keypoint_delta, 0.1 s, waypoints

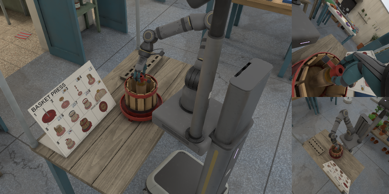R -30 883 1036, -1 100 1, -57 1 -82, 27, tips 13 19 104, 18 58 106, 4 57 105. Base. Camera 1108, 0 70 71, 100 0 0

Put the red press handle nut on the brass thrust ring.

R500501500495500485506499513t502513497i499491498m500496499 B500501500
